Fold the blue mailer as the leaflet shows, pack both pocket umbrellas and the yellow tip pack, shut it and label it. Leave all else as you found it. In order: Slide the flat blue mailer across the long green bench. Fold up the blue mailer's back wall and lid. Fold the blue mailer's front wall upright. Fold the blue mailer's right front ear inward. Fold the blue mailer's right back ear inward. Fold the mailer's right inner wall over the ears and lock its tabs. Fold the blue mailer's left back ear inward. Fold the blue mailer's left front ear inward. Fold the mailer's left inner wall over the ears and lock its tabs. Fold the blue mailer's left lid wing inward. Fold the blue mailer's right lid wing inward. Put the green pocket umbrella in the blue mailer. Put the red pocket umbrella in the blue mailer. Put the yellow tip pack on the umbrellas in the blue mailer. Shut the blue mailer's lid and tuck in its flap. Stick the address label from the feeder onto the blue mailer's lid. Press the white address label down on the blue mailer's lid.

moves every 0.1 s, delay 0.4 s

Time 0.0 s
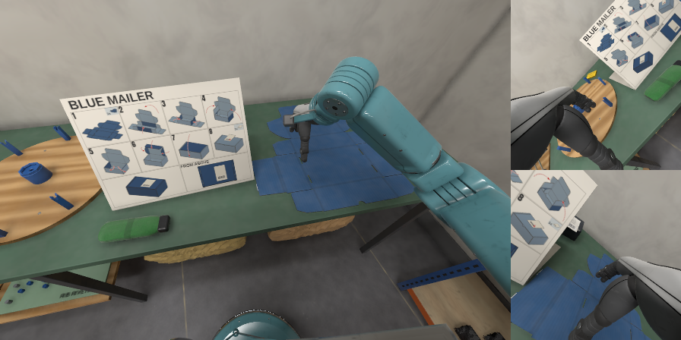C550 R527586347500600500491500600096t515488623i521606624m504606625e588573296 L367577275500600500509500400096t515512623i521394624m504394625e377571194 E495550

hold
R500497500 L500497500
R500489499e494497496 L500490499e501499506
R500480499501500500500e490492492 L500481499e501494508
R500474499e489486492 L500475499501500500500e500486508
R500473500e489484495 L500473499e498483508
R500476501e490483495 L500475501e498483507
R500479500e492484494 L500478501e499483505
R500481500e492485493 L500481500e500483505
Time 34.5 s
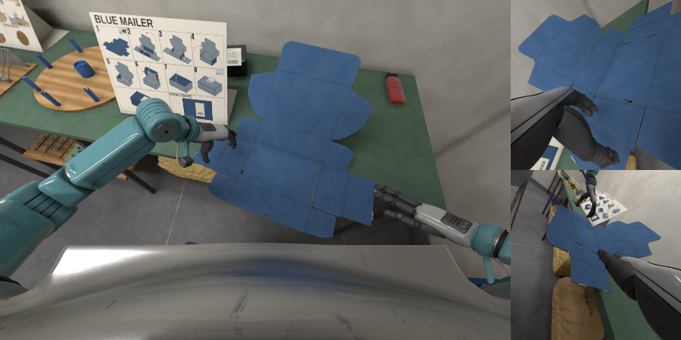C563 R594628276490599513439483578029t556604574i527643597m504653602e585592190 L469626330498600499422498437078t515500624i521406625m504407625e397587271 E500563

R513506555499497499500 L500515505
R513506554500497499500e524507553 L500509500
R513506554500498499500 L499506499
R512507556500498499500 L499505500499499501500
R509507556499498499500 L499505500499497501500
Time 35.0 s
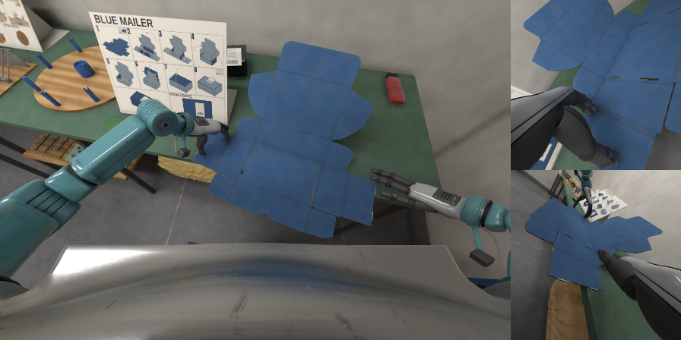C563 R598630295490599511436485575029t556604574i527643597m504653602e597596208 L464634341500600500425500434078t515500624i521406625m504408625e398588271 E500563

R504507556500497499500 L499505500499497500500m499498501
R499508556 L498505500499497500500
R495508556501498500500 L498505500499496501500
R494508555501498500500 L498505500499496501500t501499501m498498501
R494505539 L498505500499496501500t501498501m498498501
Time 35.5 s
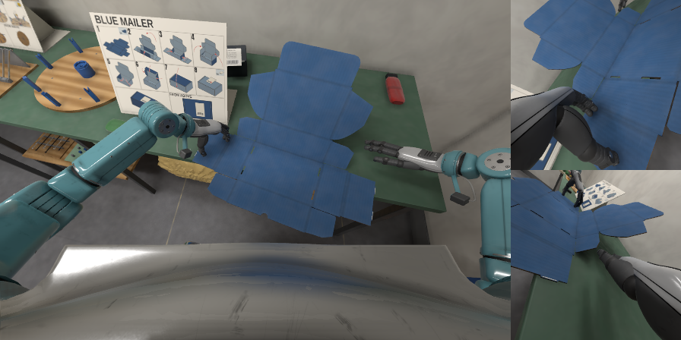C563 R603634321491599509433487573029t556604574i527643597m504653602e605596231 L464635341500600501426501433078t515500624i521406625m505408625e398588271 E500563

R496503517501499499500 L498505500499496501500
L498506500499496501500m498498501
R499500500500500500500 L499506500499496500500
hold
L498506499499498501500t502497500
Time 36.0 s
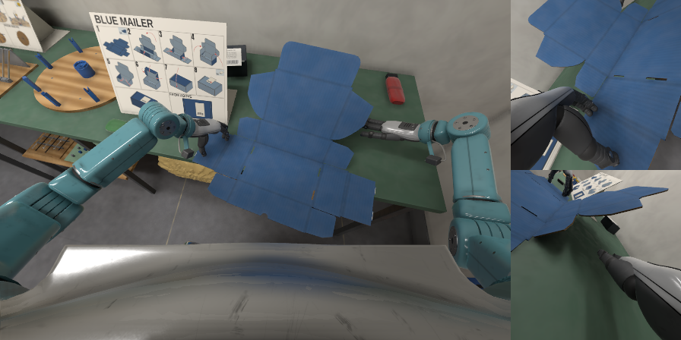C563 R602637345491599509431487571029t555604574i527643597m504653602e603593258 L464635342501600501430501429080t515501624i521406625m505407625e399589271 E500563

R500501500 L498506499t503496500
hold
Lm498500501
R499500492500501500500 L498505499500499500500t503496501
R499498472499503499500e501510468 L498503498503500497500
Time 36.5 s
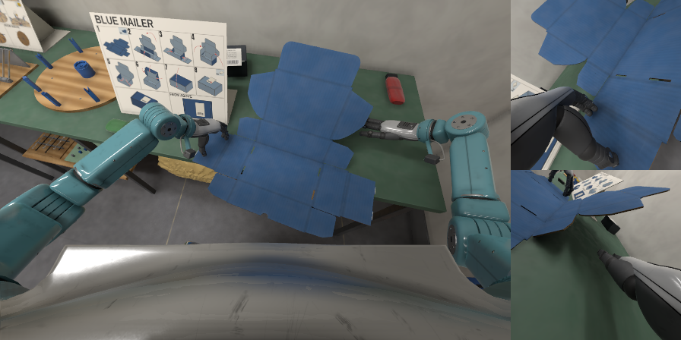C563 R601637345491599510430487570029t555604574i527643597m504653602e603593259 L464635342501600501433501426080t514501624i521406625m504406625e399589270 E500563

R499496453499504499500 L497502497505500494500
R499495445499504499500 L498501496507500492500m501501499
R499495444498504499500 L498502497507500493500m502501499
R499496445498504499500 Lt501497500
R498496445498504499500e491500445
R496496445498504500500e486499447
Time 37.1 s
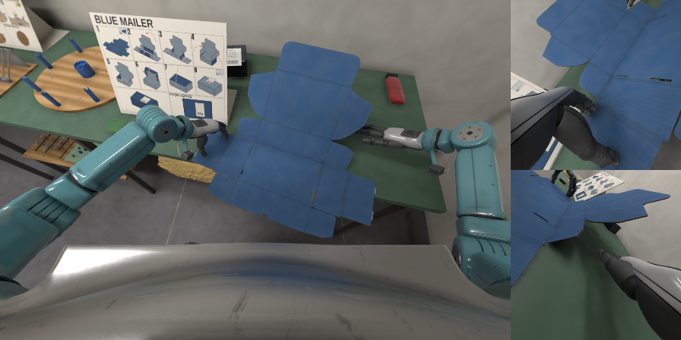C563 R601636334492599509433488573029t555604574i527643597m504653602e604596247 L463634342504600505433507426079t516500624i521406625m502405626e397589268 E500563

R489497448498504500500
R476499454 Lt500497501
R464500463499501500500
R455502474 Lt500497501
R450505489e470506484 Lt499497500
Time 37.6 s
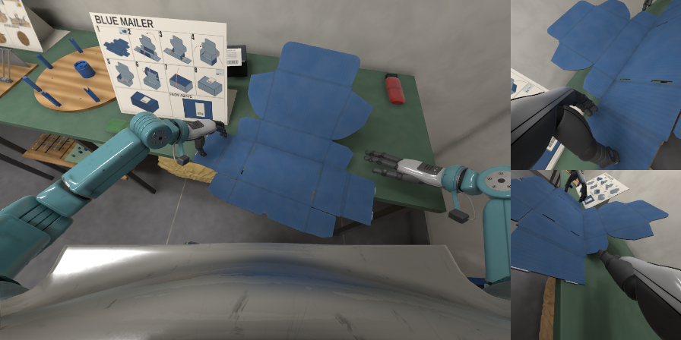C563 R601634305495600508438491578029t555604574i527643597m504653602e601597217 L463633342510599511433515427078t516500624i521406625m504407625e395590265 E500563

R449508507e473513502
R450510520e477518516
R452511526e478520523
R458511527500500500500 L500505499
R473512526
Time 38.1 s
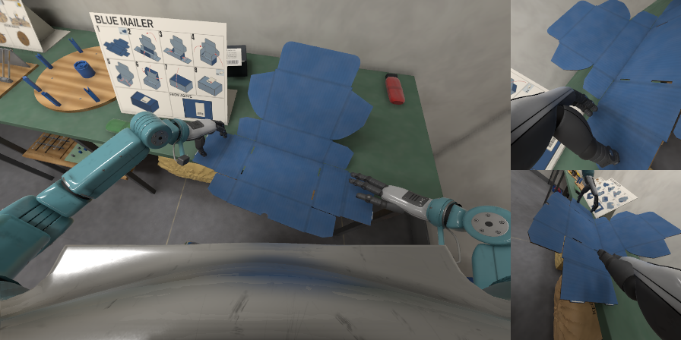C563 R582634288496600507440492580029t555604574i527643597m504653602e587597199 L463633342510599511433515427078t516500625i521406625m504407625e395590265 E500563

R489511524
R500509521500499500500 Lt499497501
R505505519500498500500
R506502518501497501500
R505500518501496501500
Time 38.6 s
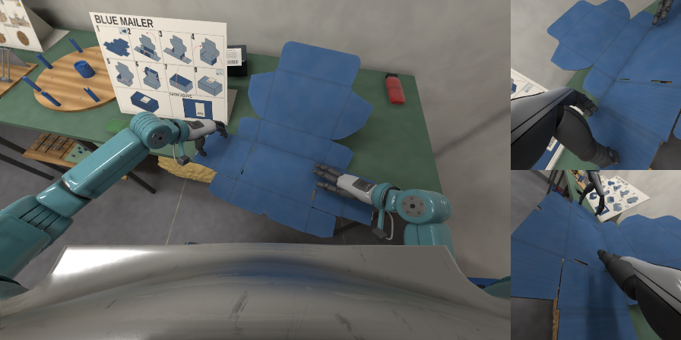C563 R560640300496600506440492580029t555604574i527643597m504653602e577605209 L463633342510599511433514427078t516500624i521406625m504407625e395590265 E500563

R505500518500496500500 Lt499497500
R504500519500496500500
R503501519500495500500e504502522
R503500516500496500500
Lt499499500
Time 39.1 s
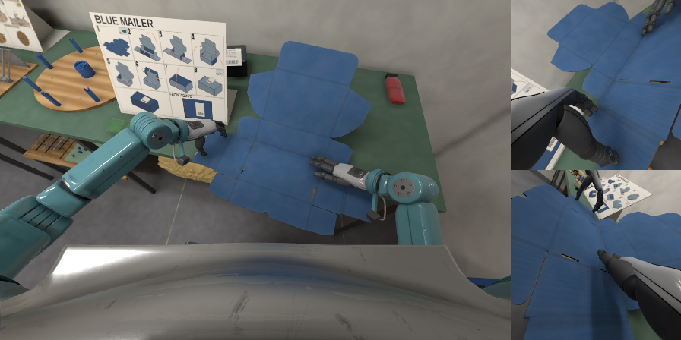C563 R561642310495600507437491577029t555604574i527643597m505653602e580608220 L463633342510599511433515427078t515499625i521406625m504407625e395590265 E500563

R502498498 L500507499500501500500
R504492485 L500510500497501503500
R511487476 L500512500494500506500t499500500
R523485473 L500515500493500507500t499500500
R535486476 L500515500494500506500t499501500
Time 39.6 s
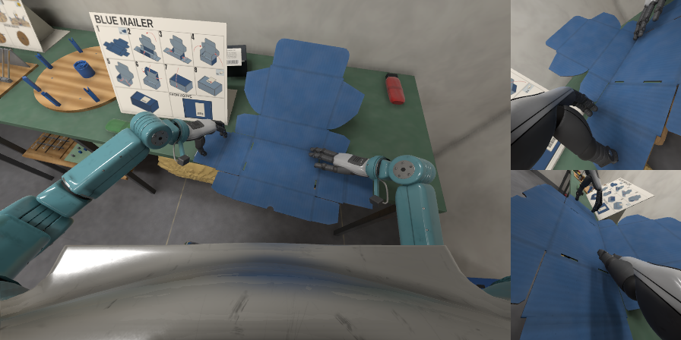C563 R563642317494600506432491573030t555604574i527643597m505653602e582608229 L463633342510599511433515427077t515498625i521406625m504407625e395590264 E500563

R545489481e521487484 L499513499496500503500
R551491487e522487491
R554492492e523487498 L497511497
R551495504e523490510 Lt499500500
R540500525501500501500
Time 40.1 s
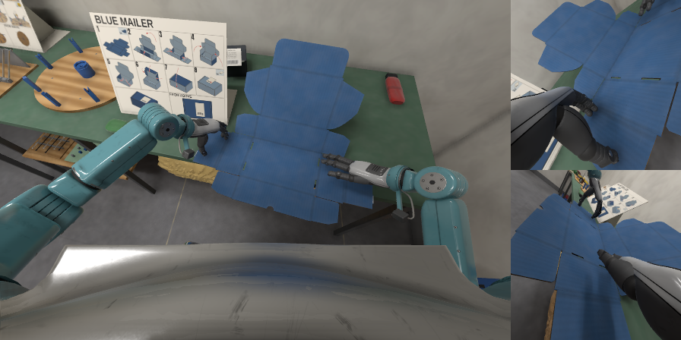C563 R574635306494600507432491573030t555604574i527643597m504653602e590603218 L463635343500600501432501426078t515499624i521406625m504407625e399589271 E500563

R529504543 Lt500501500m500500501
R524506551501500501500
R519507553502500501500
R511507555
R501506556501499500500 Lm500499501
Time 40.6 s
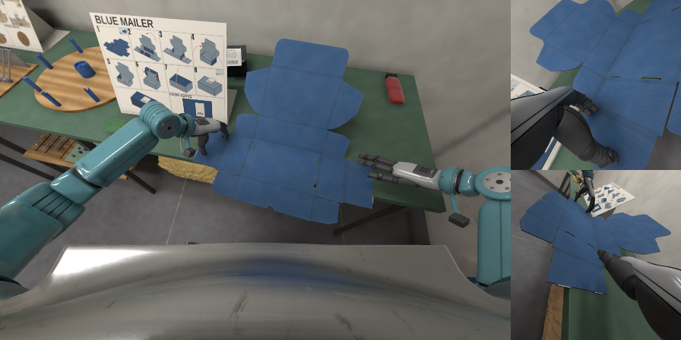C563 R597633307493599508432490573030t555604574i527643597m504653602e599599222 L463635343500600500432501426078t515499624i521406625m504407625e399589271 E500563

R489505555501497500500
R484504546
R488502526501499499500
Lm499499502
hold
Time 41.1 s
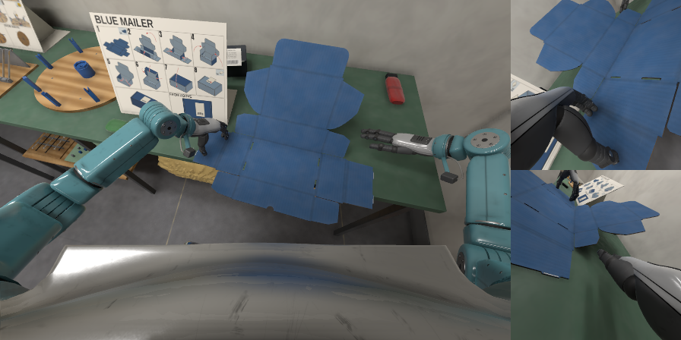C563 R605636334490599509431487572030t555604574i527643597m504653602e604595249 L463635343501600501432501426078t515499624i521406625m504407625e399589271 E500563

Lt499501500
hold
hold
R499500502
Lt499502501m500498501
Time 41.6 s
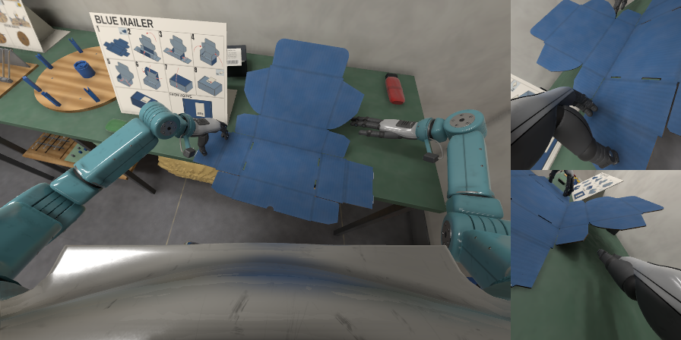C563 R601637346491599510430487570030t555604574i527643597m504653602e601593261 L463635343501600501432501426078t515499624i521406625m504407625e399589271 E500563

R499500501
Lt499502500m500498500
hold
Lm499497500
R499501501 L497512497499500501500
R488503506501496502500 L497515497497500502500
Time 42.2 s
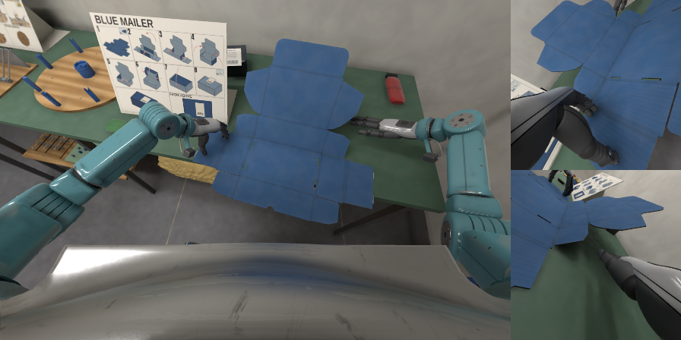C563 R601637347491599510430486570030t555604574i527643597m504653602e601593261 L463634343501600501432502426077t515499625i521406625m504408626e399589271 E500563

R473506512503491504500 L498518498496500504500
R464507516504489505500 L497519498495500504500
R463508517504488505500 Lm500496501
R464506518504488505500 Lt500499500
R465505520503489506500 Lm499496502
R465503521503489506500 Lt501499500m499495502
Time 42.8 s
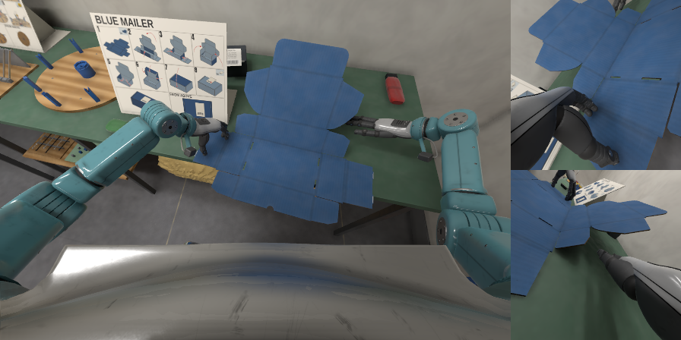C563 R595638349487599511426483565030t555604574i527643597m504653602e599594264 L464635343499600500432500426078t515500625i521407625m504408624e400589272 E500563

R466502521504489506500 Li500501500
R471495514502492503500 Lt501498499
R479487503499495499500
R487482490497497494500 L497518496m499494503
R491481480496499492500 Lt500497501
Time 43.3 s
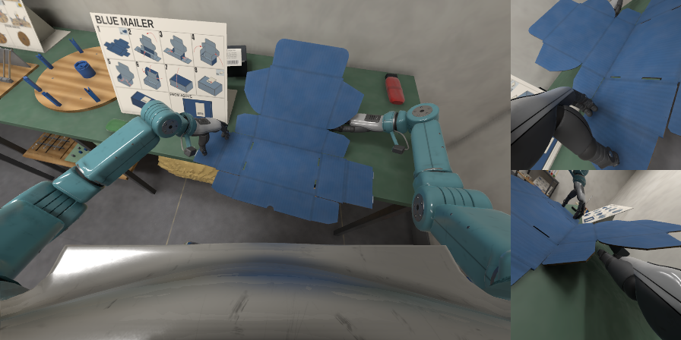C563 R574640359473595514416470545030t555604574i527643597m504653602e589590280 L464635343500600500432500427079t515501624i521407625m504408624e400589272 E500563

R492483474495500490500 Lm499493503
R492486472495500490500e505512476
R492490471495499490500e504511478
R491494470496500490500 Lm499492503
R491499469499500491500
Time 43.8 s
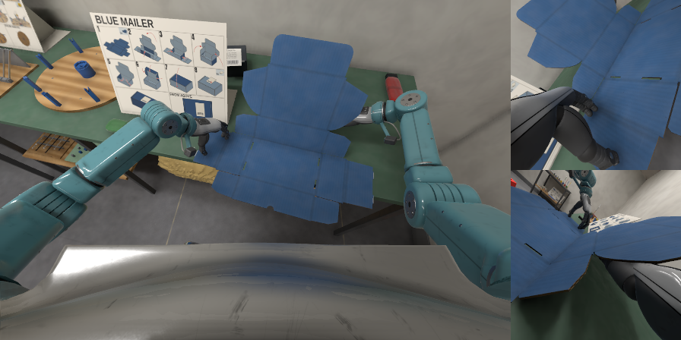C563 R566633356478597511412475540029t555604574i527643597m504653602e588593276 L464635343500600501432501427078t515500624i521407625m504408624e400589272 E500563

R490502469504500494500t502500500 Li500500501
R493502479504499497500 Lm498491503
R497501492502499499500
Rt503499500 Li500500499
Lm498491502
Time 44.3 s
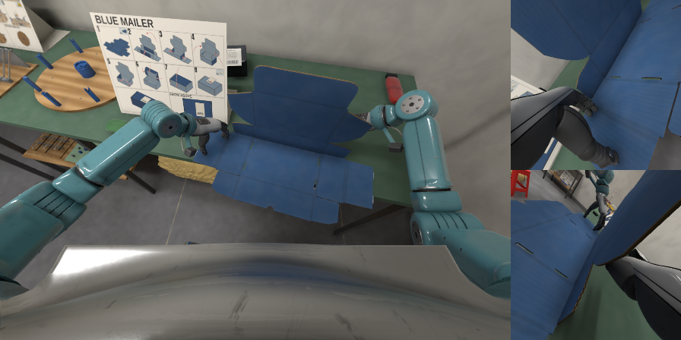C563 R562628338497600506409495541029t554604575i527643597m504653602e592600259 L464635343500600501432500427077t515500624i521407625m504408625e400589272 E500563

Rt504499500 Lm498490502
L497519497495500503500
Rt504498500 L497519497496500502500t501499500
R499503499501500499500 L496519496497499501500m498489502
R497505493502501498500t503499500
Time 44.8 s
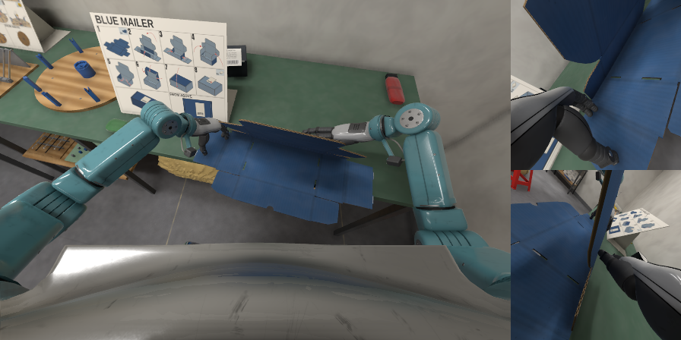C563 R561629334499600509409495541029t555604574i527643597m504653602e593601256 L464635343500600501432501427077t515499624i521407625m504408625e400589272 E500563

R495508488504501498500
R495509487506500497500
R496509489505500497500
R498506494503499498500 Lm499489501
Rt505498500
